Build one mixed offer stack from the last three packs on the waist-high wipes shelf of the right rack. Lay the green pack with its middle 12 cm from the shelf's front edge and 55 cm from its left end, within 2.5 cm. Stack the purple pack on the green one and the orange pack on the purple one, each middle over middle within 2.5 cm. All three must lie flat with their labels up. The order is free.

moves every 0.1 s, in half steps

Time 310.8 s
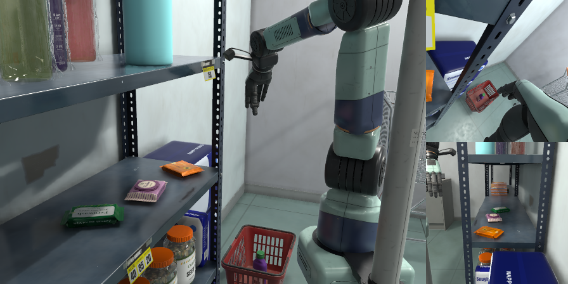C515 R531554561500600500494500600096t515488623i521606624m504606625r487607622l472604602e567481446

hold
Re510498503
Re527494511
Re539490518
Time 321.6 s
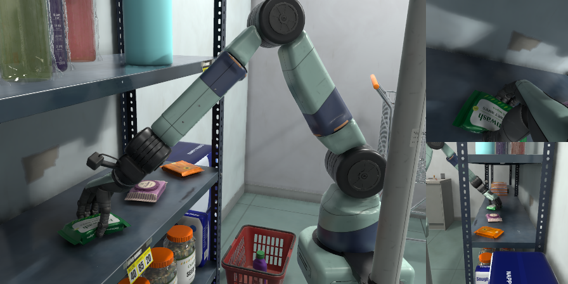C515 R430604459476595483430495571059t515508625i521583626m504582625r487580622l472579609e531491472

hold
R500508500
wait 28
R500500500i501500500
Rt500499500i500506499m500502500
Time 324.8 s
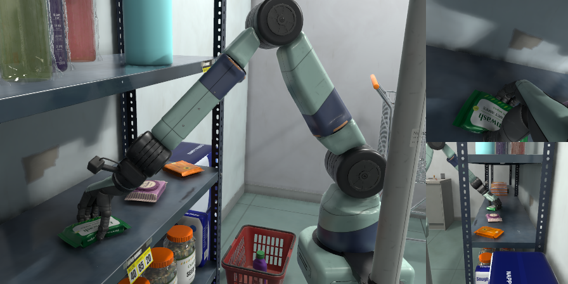C515 R430605459476595483430495571059t515508625i521583626m504582625r487580622l472579609e530492472

Rt498484499i500521496m500514498r500505499l500503500
Rt499470493i500532490m500527494r500518498l499514497
Rt500464486i500538484m500541486r500538490l498529489
Rt501472484r500539487l497535482
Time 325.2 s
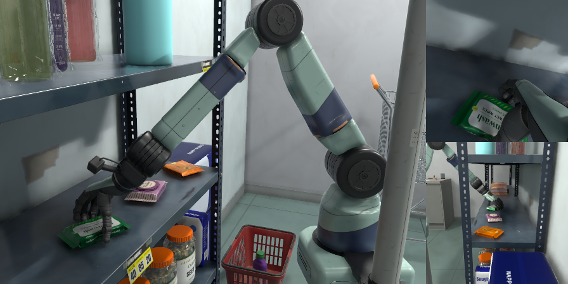C515 R430605459476595483430495571096t514487622i521608620m504601622r487591621l472588608e530492472

Rt501484487i500515491m500518491r501528488l499528481
Rt499494494i500506496m500509494r501513493l500515488
Rt500497497i500503498r500509494l500508492
Rl499504495
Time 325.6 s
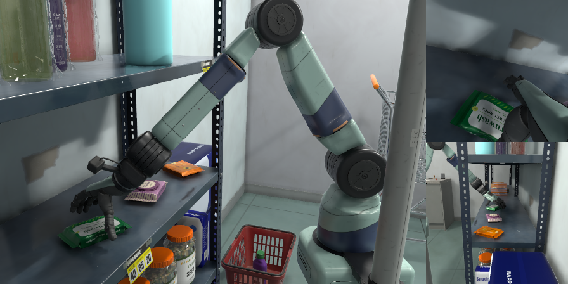C515 R430605459476595483430495571096t515464608i521629608m504629609r488627607l470622587e530492472

R500494500500498500500t500505505i500490508m500491508r500492507l502493507
R502476504501498498500t500512509i500486510m500488510r500488510l502489511
R509454515502494497500t500512509i500486510m500487510r500487510l501488511
R521436541506486495500t500510506i500489507m500488507l500495504
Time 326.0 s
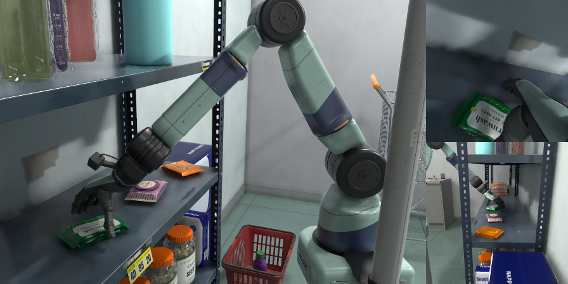C515 R431602460477596483429495570096t515473615i521617617m504619618r488619615l472612597e532491473

R536436568512476491500i500496503m500494504r500494504l500497502
R547454597519470489500t500504502i500496503m500496503r500495503
R553478611523464487500t500504502
R554498620524462488500i500499500m500498500
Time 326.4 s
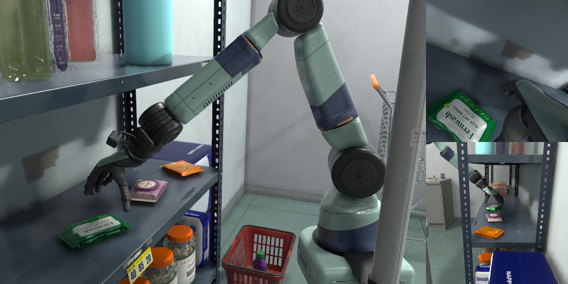C515 R438594474484598489418493557096t515480619i521612621m504612623r488613619l473607601e543485480

R552508623524462488500t500500499i500496501m500497500
R548514625526464490500t500497499i500499500m500499500
R545512625525464491500t500500499i500499501
R542510626526464492500t500506502i500498501m500499500
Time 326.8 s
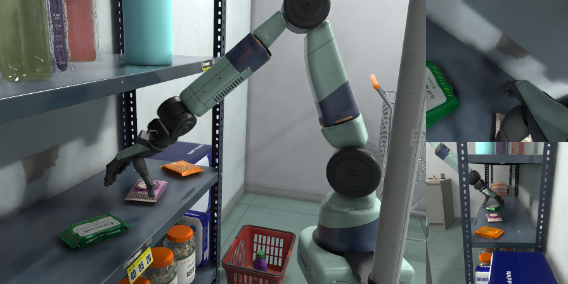C515 R446595496491600501407492537096t515480618i521610621m504611623r488612619l473606601e550484488

R537504622523466493500t500501501i500501500m500501500
R527500606521472496500t500501500i501500500m500499500
R519498583515478497500t500504502i500497501m500499501
R509496547t500499500i500501500m500501500
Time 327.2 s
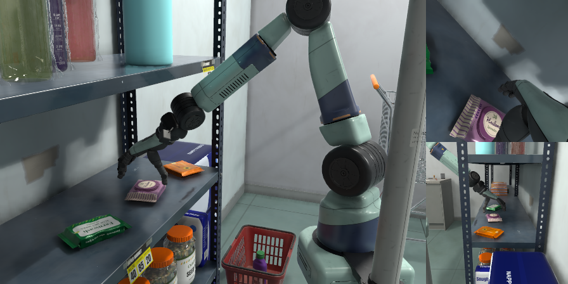C515 R451596515493599512402491519096t515483620i521609622m504610623r488612619l473606601e555485498

Rt500503501i500499500m500499500
Rt500498500i500503499m500502500l500501499
Rm500501500
hold
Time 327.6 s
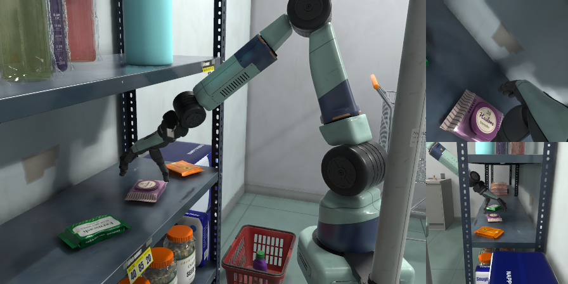C515 R452595518493599513402491516096t515483621i521611622m504611623r488612619l473605602e556485501

R501504498l499502499
R502516497500496497500
R504530495496494495500
R505546496493492492500l499503498
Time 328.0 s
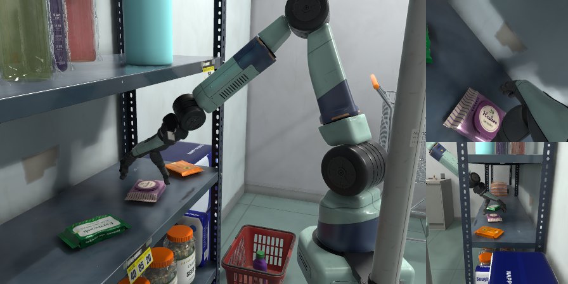C515 R452598517495599512401493514096t515483621i521611622m504611623r488612619l472607601e555486502

R502548497493494492500l499503498
R501544498495496494500
R500532497496498495500
hold
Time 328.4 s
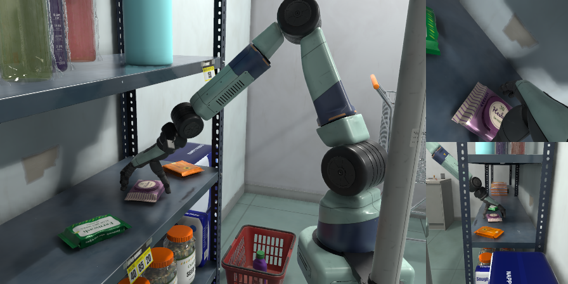C515 R453605516498600509401497512096t515483621i521611622m504611623r488612619l471609599e552489508

hold
hold
Rt500501501i500497502m500497502r500497501l500497502
Rt500512504i500487504m500487502r500488503l501487508
Ri500486504m500487502
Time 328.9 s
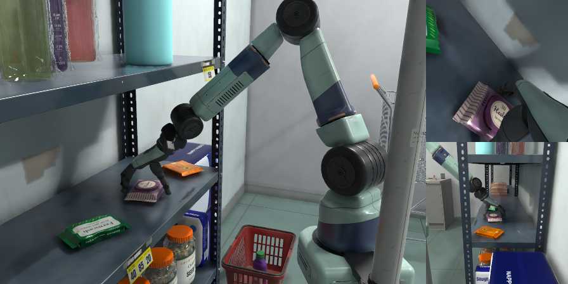C515 R453606516499600509401498512096t515485622i521607624m504607625r488608620l472606601e551490508

Rt500512503i500489502m500489501r500491502
Ri500488500m500487500r500487500l500495502
Rl500495502
Rt500503500i500496500m500495500r500491500
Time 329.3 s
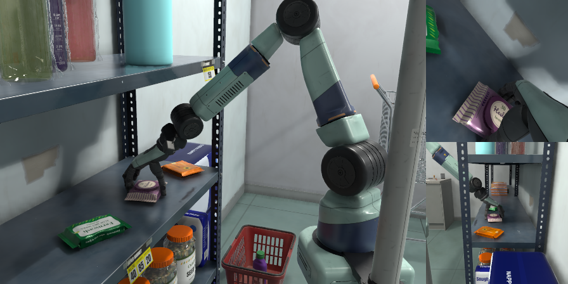C515 R453606516499600509401498512079t515497625i521590625m504591625r488592622l473592608e551490508

Rr500494500l500496501
Rt500507501i500497500m500499500r500495500l500497500
Rt500512501i500493500m500497500
Rt500515501i500492500m500496500l499501499
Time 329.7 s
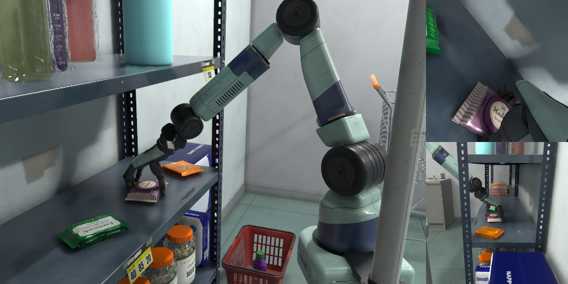C515 R453606516499600509401498512074t515500625i521588625m504589625r488587622l474584610e551490508

Rt500514501i500493500m500496500r500496500l499501499
Rt500513500i500493500m500495500r500495500l499501499
R499494502i500493500l499500498
R499486502t500511500m500496500r500495500l499501498
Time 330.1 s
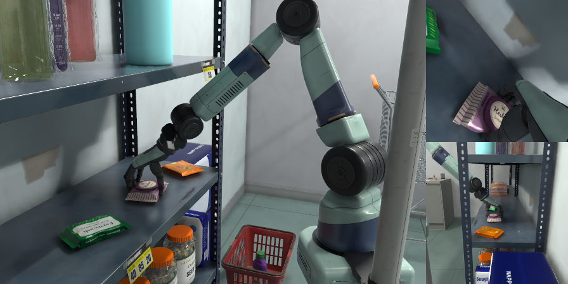C515 R453606516499600509401498512063t516507625i521584626m504585625r488585622l474583611e551490508

R499472502t500510499i500493499m500495499r500494500l499499498
R500458500t499507499i500495499m500496499l499499499
R500460500t499505500i500497500r500495500l500498500
Rt499505500i500498500m500497500r500494500l500497500
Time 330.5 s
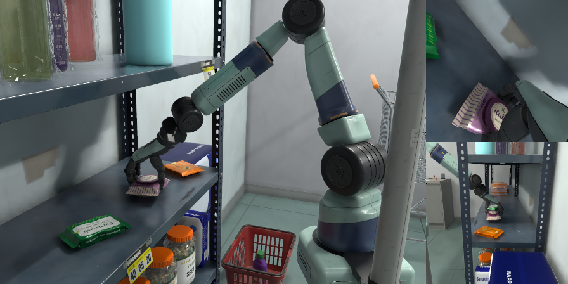C515 R453600517499600509401497512062t516505625i521581625m504583625r488582622l473581609e556489510

R498490499t499505500l500497500
Rt499505500i500498500
Rt499505500i500499500m500499500
R497500500
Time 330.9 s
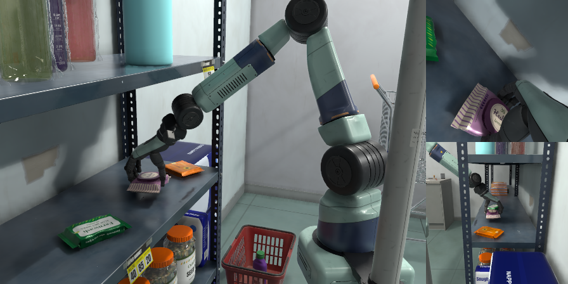C515 R453599516499600509401498512065t516502624i521581625m504581625r488579622l473578609e557489510

Rt500505500
R499498489500502500500
R500492467500506500500e496486466
R500484434500514503500e490472424
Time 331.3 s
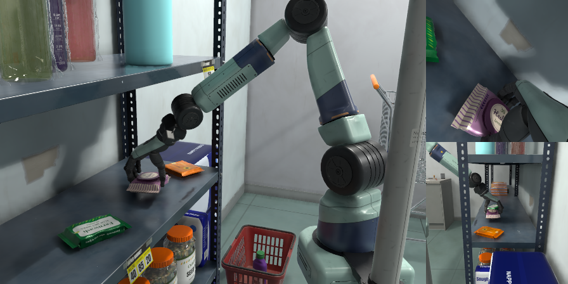C515 R453599515499600509401498513065t516501624i521581625m504582625r488579622l473578609e556488508

R498474405499522504500
R490472381501530506500
R483470371501534506500
R471476367501538506500
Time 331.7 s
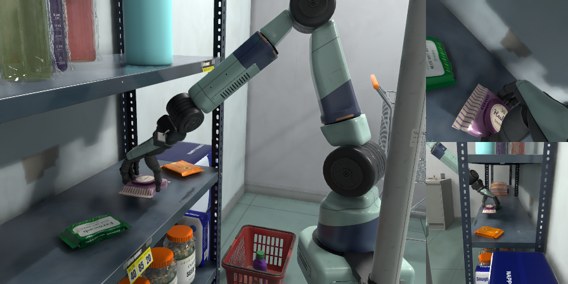C515 R452595497497600509404495528065t516502624i521581625m504582625r488579622l473578609e554483490

R462482369501540506500
R448492374502540504500
R438502381502540501500
R431508396503538500500
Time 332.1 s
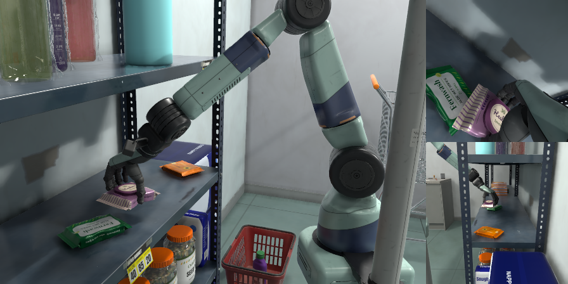C515 R445593476497599510413492549065t516502624i521581625m504582625r488579622l473578609e545485481

R430516413501536498500
R436520433501530498500
R444522452501526498500
R456522469501518498500e437542487
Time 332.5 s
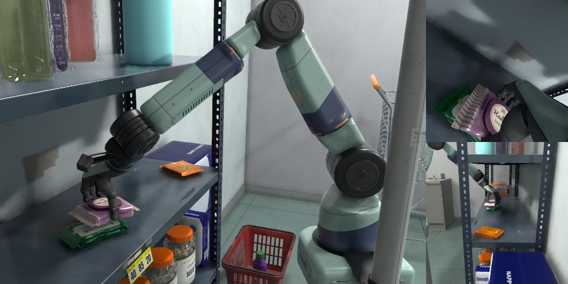C515 R434595462499599511424492564065t516502624i521581625m504582625r488579622l473578609e529492475

R469522481500512497500
R482518491
R491510498
R496504502500502500500
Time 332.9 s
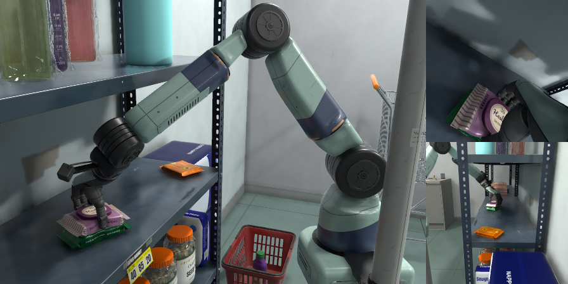C515 R430598459501599511427493568065t516502624i521581625m504582625r488579622l473578609e523497474

hold
hold
hold
hold
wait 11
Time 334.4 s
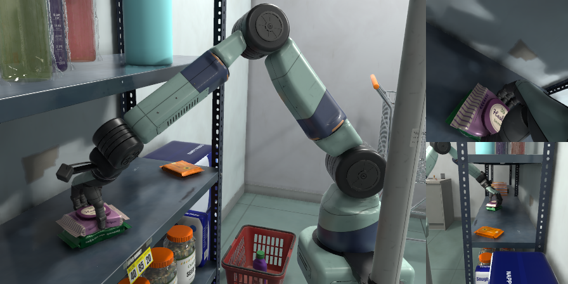C515 R430598459500599511428492569065t516502624i521581625m504582625r488579622l473578609e523497474

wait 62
R503500502t499504500i501500500m500500501
R504500501t499499500i500507500m500507500r500506500l499508499
Rt499489499i500520499m500520500r500521500l499519496
Rt499483497i500526497m500525498r500525499l500524493
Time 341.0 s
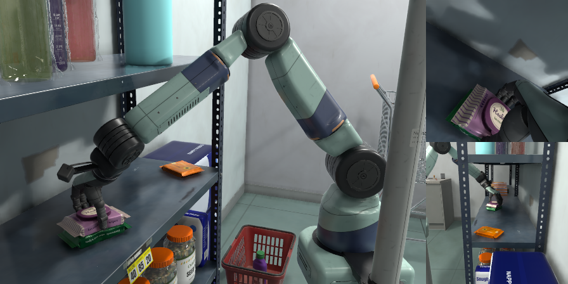C515 R431598459500599511428492569084t515496624i521595625m504594626r487592623l472591607e523497474

Rt499483496i500521496m500522497r500524496l501518493
Rt500490497r500515496l501511494
Rl500507496
hold
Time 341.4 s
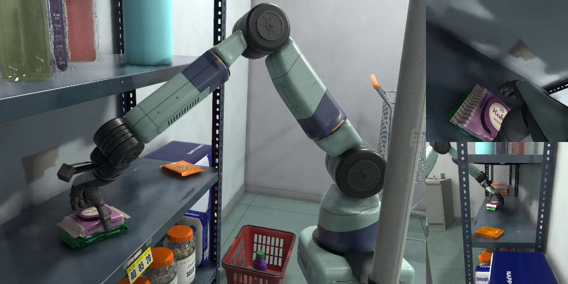C515 R431598460501599511428493569096t515482620i521610622m504611623r487612619l472607600e524497474

R508496503499502502500t500495497i500506496m500506496r500506497l499507495
R520486513499508504500m500506497r500505497
R538478529495516509500
R559478551495528514500i500502499l500501500
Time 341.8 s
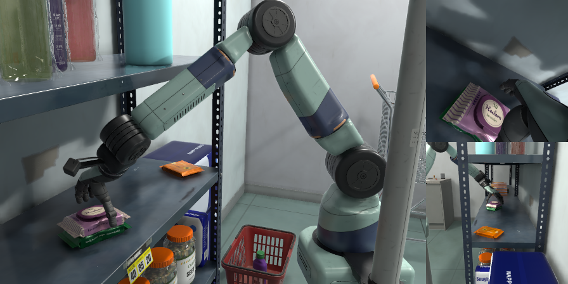C515 R433597461499599510430492571096t515478618i521616618m504616620r487616616l472613595e526494475

R574482567492536517500
R582490581493542520500l501500500
R581494588493544520500
R578498593493544520500l500501499
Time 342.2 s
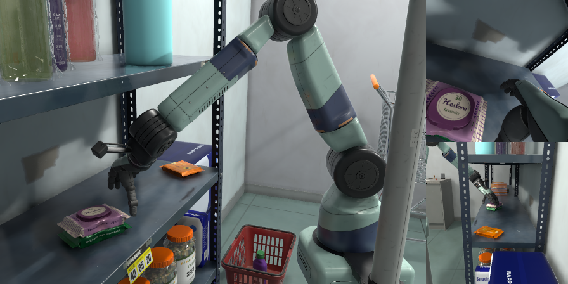C515 R447594476488599507452489587096t515478617i521616618m504617620r487617616l473611597e538488476

R574498597493544520500
R569502601495544519500
R565502603497544520500
R561504608500544520500
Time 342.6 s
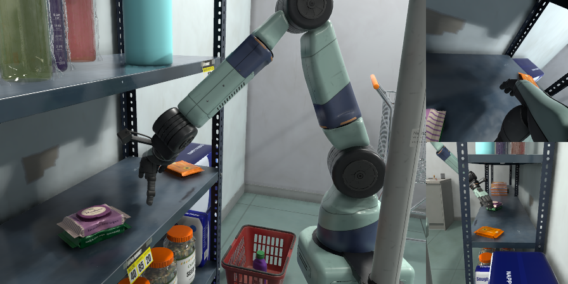C515 R457594491480598507475488596096t515478617i521616618m504617620r487617616l472612597e546484477

R557504612500544520500
R551506617501544521500
R548506621501546521500
R543508624504546521500
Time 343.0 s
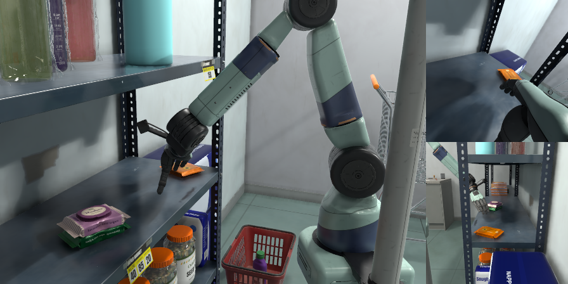C515 R467595514469594515506486599096t515478617i521616618m504617620r487617616l472612597e550482479

R538508628505544519500
R533508631508544519500
R529508633508544519500
R523506637509542517500
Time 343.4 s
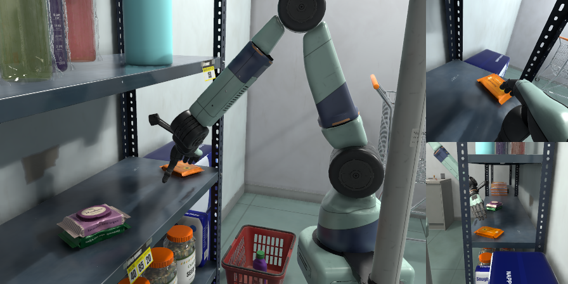C515 R472596536464589527533485593096t515478617i521616618m504617620r487617616l472612597e547484483

R518508637509542517500
R513506637511540516500
R508506627512538514500
R504504609511532511500
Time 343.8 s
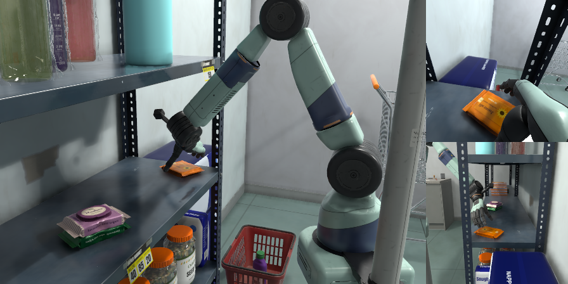C515 R474597560464584540555484582096t515478617i521616618m504617620r487617616l472612597e539489489

R500504578508522509500
R500502543
hold
R500500503
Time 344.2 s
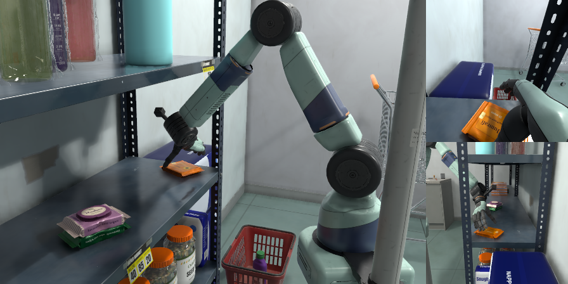C515 R474597568464582545561484578096t515478617i521616618m504617620r487617616l472612597e535492493

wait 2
R503510500496498499500
R506520499493496500500
R507532498488496499500
R506536499487496497500
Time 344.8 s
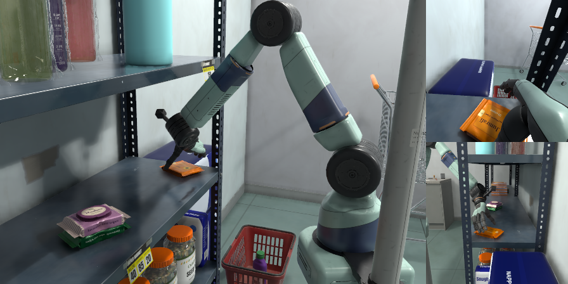C515 R474600568464583542560486579096t515478617i521616618m504617620r487617616l472612597e535492494

R503534500487498497500
R502526501
R500514500496500499500
hold
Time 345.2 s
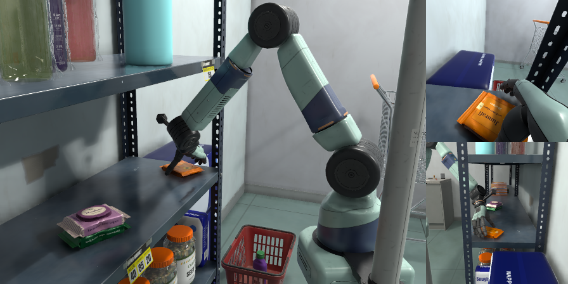C515 R475605567464586537559490580096t515478617i521616618m504617620r487617616l472612597e534493496

hold
hold
Rt500510506i500488507m500487506r500488506l500484510
Rt500512506
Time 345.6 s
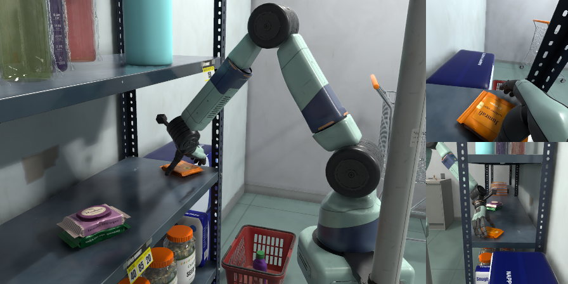C515 R475605567465586536559490580096t515481620i521612621m504611623r487611619l472605602e534493496

Ri500487506m500487504r500489505
Rt500513503i500487502m500489501r500490501l500496502
Ri500490501m500489500r500488500l500497501
Ri500495500m500495500
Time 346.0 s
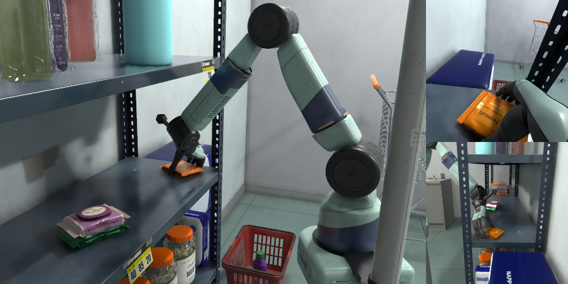C515 R475605567465586536559490580085t515496624i521596625m504596625r487596621l472595607e534493496

Rt500504500i500496500m500495500
Rt500501500i500499500m500499500r500495500l500497501
Rt500507501i500496500m500498500r500495500
Rt500513501i500493501m500496500r500495500l500497502
Rt500517501i500491501m500495500
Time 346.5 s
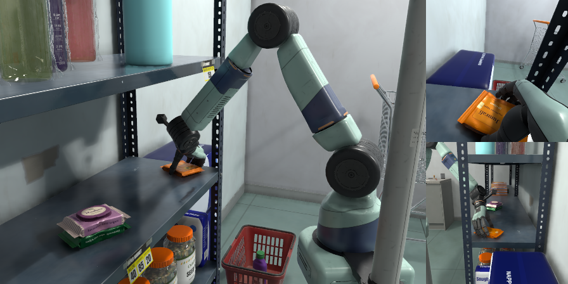C515 R475605567465586536559490580075t515502625i521592626m504593625r488591621l472591608e534493496

Rm500495500r500497500l500498501
R497500488499494502500i500494500m500495500r500496500l500497501
R492498464499486502500t500505500i500496500r500495500l500496501
R484498435499472502500t500502500i500498500m500497500
